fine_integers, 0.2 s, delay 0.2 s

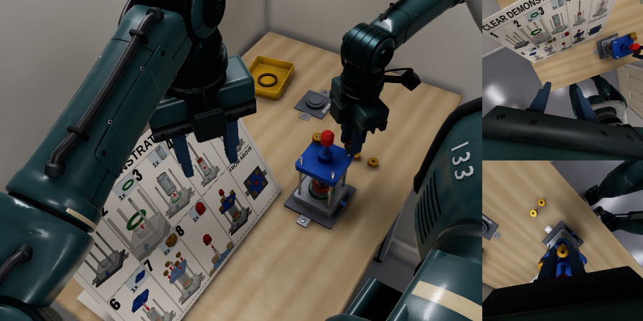R 331 -163 165, 0 0 -100, -88 48 0, 22. L 365 153 388, 1 -1 -100, -50 -87 0, 44. Base. Camera 88 381 794, 46 -47 -76, -76 -64 -6
33084,-16259,16531,16015,-27013,23,2162,36509,15267,38836,30314,-8067,149,4416,0,0,0

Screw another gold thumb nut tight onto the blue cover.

33210,-16315,15805,16051,-27093,37,0,36518,15237,38829,30314,-8070,153,4416,-1,1,0
